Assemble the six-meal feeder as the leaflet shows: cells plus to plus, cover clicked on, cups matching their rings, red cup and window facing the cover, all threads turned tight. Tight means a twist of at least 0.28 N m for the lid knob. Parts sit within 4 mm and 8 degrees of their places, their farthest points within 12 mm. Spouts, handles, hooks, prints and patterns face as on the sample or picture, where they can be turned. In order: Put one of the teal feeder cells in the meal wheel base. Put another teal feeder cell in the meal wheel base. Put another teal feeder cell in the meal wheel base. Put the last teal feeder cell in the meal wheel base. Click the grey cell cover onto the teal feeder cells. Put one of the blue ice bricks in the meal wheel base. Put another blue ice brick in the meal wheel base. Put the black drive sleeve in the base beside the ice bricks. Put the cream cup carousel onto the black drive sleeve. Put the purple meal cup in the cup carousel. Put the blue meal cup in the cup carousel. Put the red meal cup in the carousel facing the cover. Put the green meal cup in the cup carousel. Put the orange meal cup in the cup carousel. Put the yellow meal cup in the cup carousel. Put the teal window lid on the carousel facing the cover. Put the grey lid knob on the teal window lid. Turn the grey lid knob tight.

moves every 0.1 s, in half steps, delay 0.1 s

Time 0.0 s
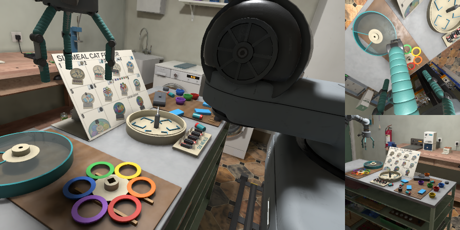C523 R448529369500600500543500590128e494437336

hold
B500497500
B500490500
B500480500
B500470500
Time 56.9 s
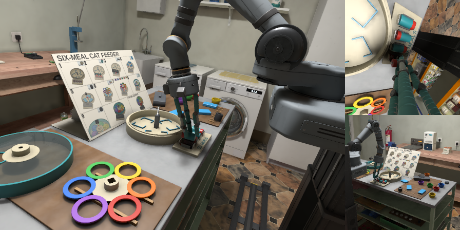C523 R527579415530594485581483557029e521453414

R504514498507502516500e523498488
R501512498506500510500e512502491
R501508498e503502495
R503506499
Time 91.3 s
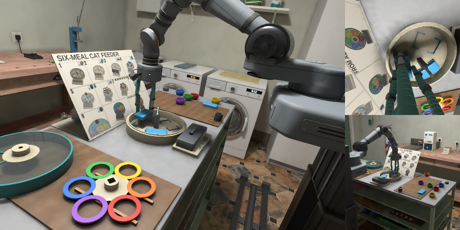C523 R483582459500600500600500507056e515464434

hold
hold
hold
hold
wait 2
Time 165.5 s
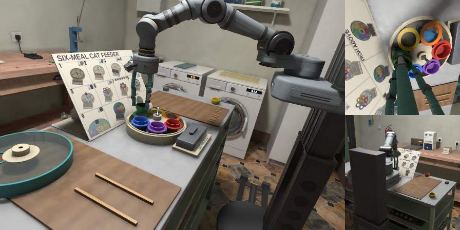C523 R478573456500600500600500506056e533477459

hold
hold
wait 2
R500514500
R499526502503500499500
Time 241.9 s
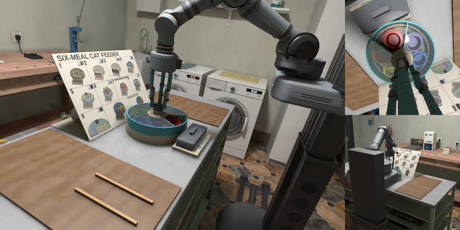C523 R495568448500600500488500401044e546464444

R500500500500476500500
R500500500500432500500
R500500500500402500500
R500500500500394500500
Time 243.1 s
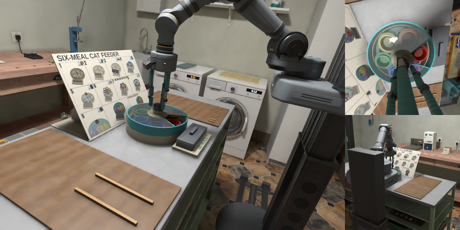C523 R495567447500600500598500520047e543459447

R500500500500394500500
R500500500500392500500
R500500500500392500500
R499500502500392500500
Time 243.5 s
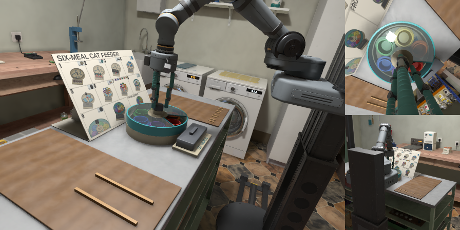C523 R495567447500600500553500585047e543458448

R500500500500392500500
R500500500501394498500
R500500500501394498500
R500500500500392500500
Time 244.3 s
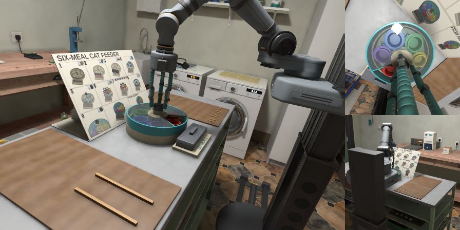C523 R495567447500600500411500546047e542457452

R500500500501392498500
R500500500501392498500
R500500500500392500500
R500500500500392500500
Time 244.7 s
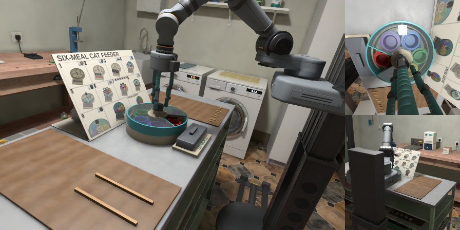C523 R495567447500600500406500467047e541457454

R500500500500416500500
R500500500500462500500
hold
R500500500500500500500
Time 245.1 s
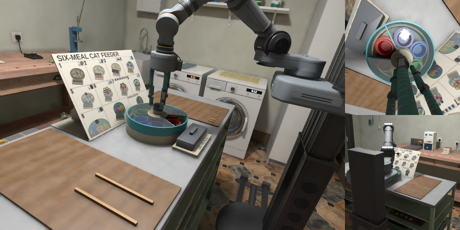C523 R495568448500600500440500420047e541457455

hold
hold
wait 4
R500502500500500500491
R500502500500508500500e498500492
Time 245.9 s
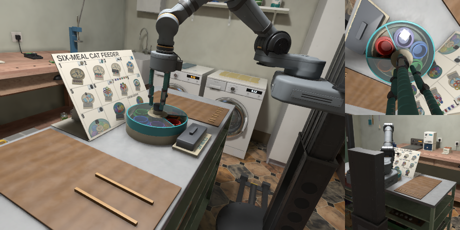C523 R495568448500600500440500420047e541457455

R500502500500546500500
R499500497500586500500
R498500499500604500500
R498500499500608500500
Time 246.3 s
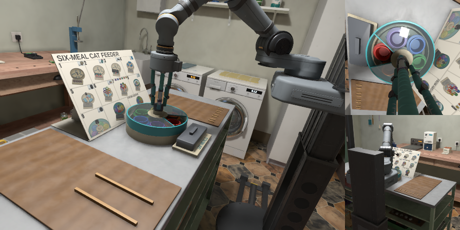C523 R495568448500600500412500453040e541457454

R498500499500608500497
R498500499500606500500
R498500499499608502500
R498500499499608502500
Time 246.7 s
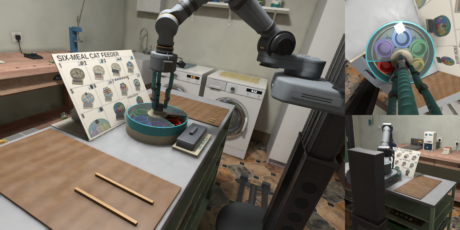C523 R495568448500600500406500533040e541457452

R498500499500608500500
R498500499500608500500
R498500499499608502500
R498500499499608502500
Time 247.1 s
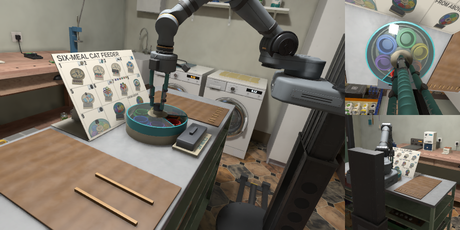C523 R495568448500600500460500592040e541457451

R498500499497608501500
R498500499499608502500e508504486
R498500499500608500500
R498500499500608500500
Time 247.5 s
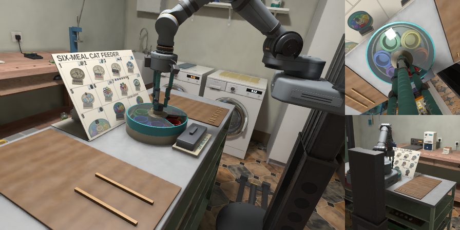C523 R495568448500600500540500592040e542458449

R498500499499608502500
R498500499499608502500
R498500499500608500500
R498500499500608500500
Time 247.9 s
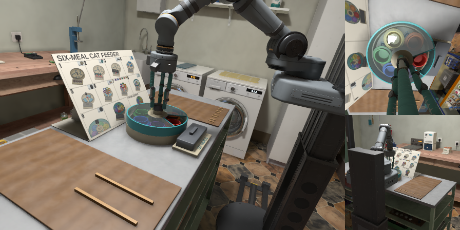C523 R495568448500600500594500533040e543459447

R498500499499608502500
R498500499499608502500
R498498499500608500500
R498498499500608500500
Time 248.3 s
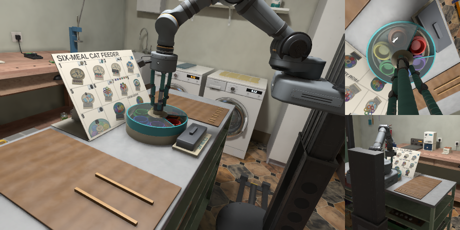C523 R495568448500600500588500453040e544461446

R498498499499608502500
R498498499499608502500
R498498499500608500500
R498498499500600500500
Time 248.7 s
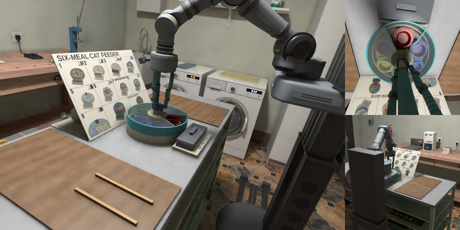C523 R495568448500600500526500403040e545462444

R500498500499562502500
hold
hold
R498498499500500500500
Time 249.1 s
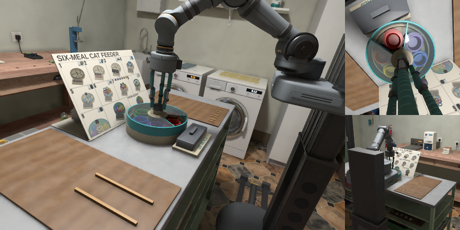C523 R495568448500600500488500401040e546463444

hold
hold
R500498500500498500507
hold
R500500500500500500500
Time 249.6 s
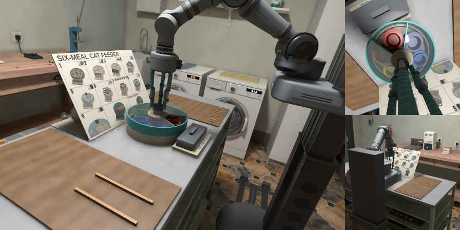C523 R495568448500600500488500401041e546463444

hold
R500500500500494500500
R500500500500458500500
R500500500500420500500e499498502
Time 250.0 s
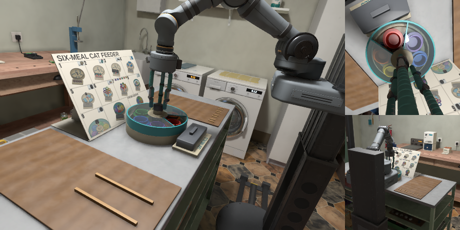C523 R495568448500600500490500401047e546463444

R500500500500404500500
R500500500500400500500
R500500500500400500500
R502500501500400500500
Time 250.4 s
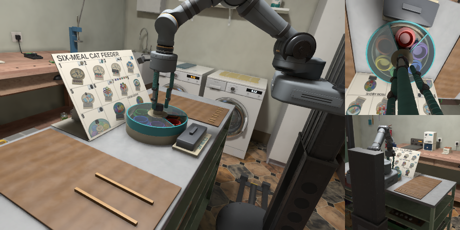C523 R495568447500600500554500416047e545462444

R500500500500400500500
R500500500500400500500
R500500500500402500500
R500500500500402500500
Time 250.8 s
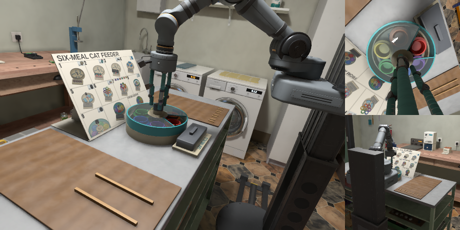C523 R495568447500600500597500477047e544460446

R500500500500400500500
R500500500500400500500
R500500500500400500500
R500500500500400500500
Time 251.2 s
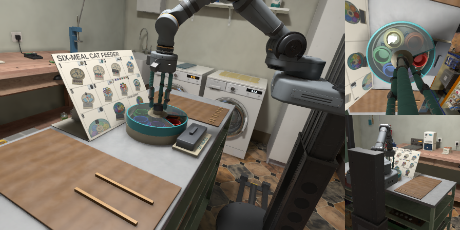C523 R495568447500600500586500550047e543459447

R500500500500400500500
R500500500500400500500
R500500500500400500500
R500500500500400500500
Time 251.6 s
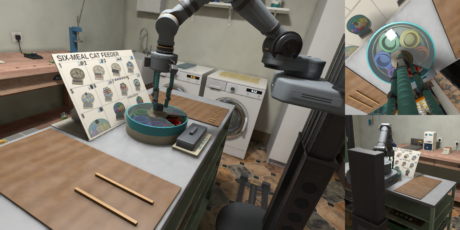C523 R495568447500600500528500596047e542458449

R500500500501402498500
R500500500501400498500
R500500500500400500500e499500502
R500500500500408500500
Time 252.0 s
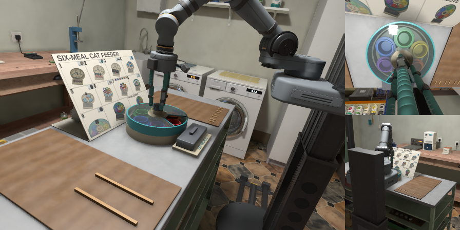C523 R495568447500600500454500589047e541457451

R501500498500442500500
hold
R501500503
hold
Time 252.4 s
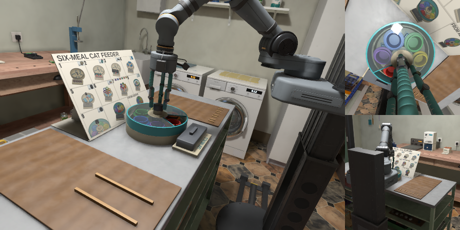C523 R495568447500600500420500560047e542457451

R500500500500500500491
hold
R500502500
hold
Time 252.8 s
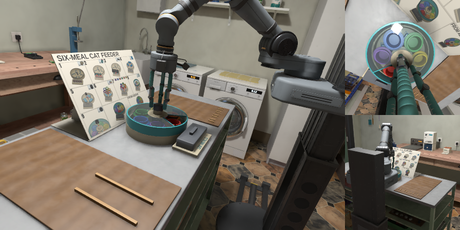C523 R495568447500600500420500560047e542457451

hold
hold
R500500500500508500500
R500500500500542500500
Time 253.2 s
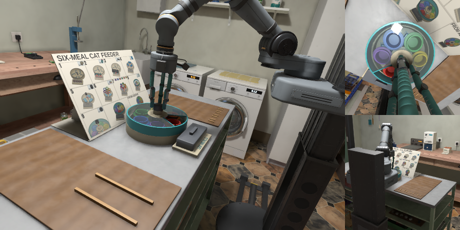C523 R495568448500600500420500560040e541457451

R500500500500578500497
R500500500500594500500
R500500500498596499500
R500500500498598499500
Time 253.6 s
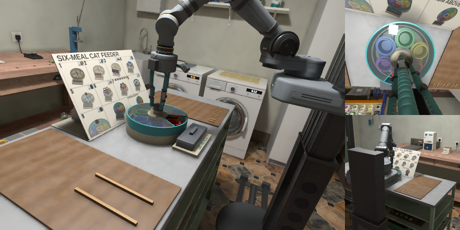C523 R495568448500600500466500594040e542457450

R500498500500598500500
R500498500500598500500
R500498500499598502500
R500498500499598502500
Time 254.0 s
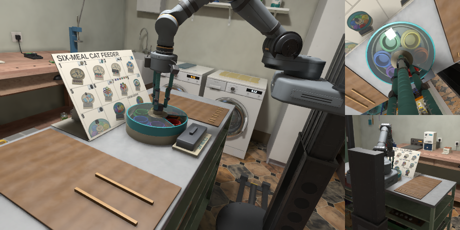C523 R495568448500600500539500592040e542458449

R500498500500598500500
R500498500500598500500
R500498500500594500500
R500500500499562502500
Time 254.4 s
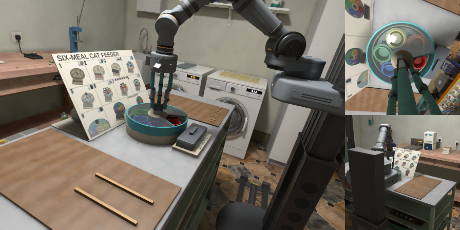C523 R495568448500600500589500545041e543459447

R500500500499528502505
hold
hold
hold
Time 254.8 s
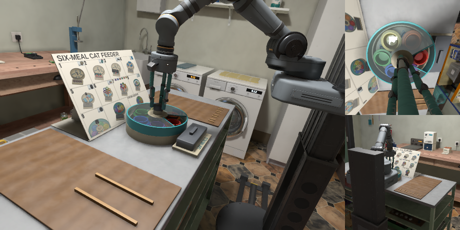C523 R495568448500600500596500528041e543459447

hold
R500500500500504500513
hold
hold
hold
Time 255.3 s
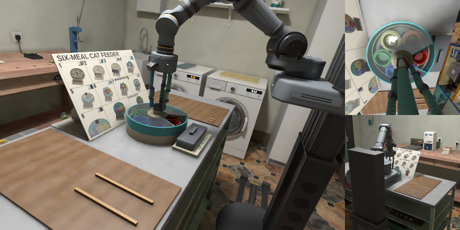C523 R495568448500600500596500527048e543459447

hold
hold
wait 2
R500478500
R501450498
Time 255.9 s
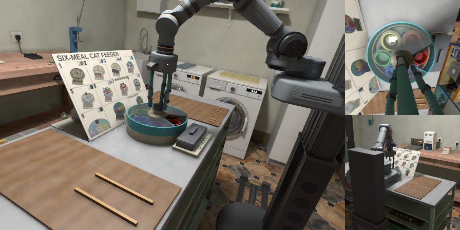C523 R495568448500600500596500526054e543459447

R506424497
R509408496
R509412496
R509426496
